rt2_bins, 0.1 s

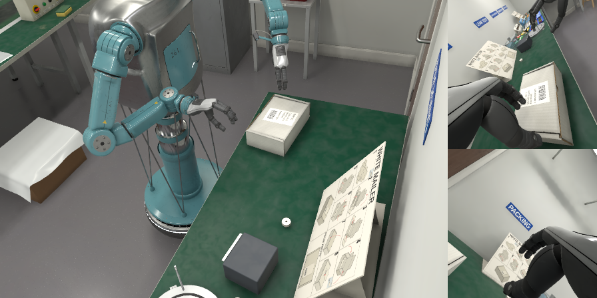R 396 -196 974, 76 -9 -64, 64 -7 77, 59, tips 15 10 124, 21 84 125, 4 84 126. L 475 108 953, 3 -5 -100, -48 88 -6, 60, tips 15 -9 125, 21 -84 125, 4 -84 126. Base. Camera 907 -1127 1880, -36 62 -69, 91 41 -10

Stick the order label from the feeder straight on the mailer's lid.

0 128 128 128 128 128 128 96 128 128 128 128 128 128 128 128 128 127 146 132 128 128 128 95 128 128 128 128 128 128 128 128 128 128 128 128
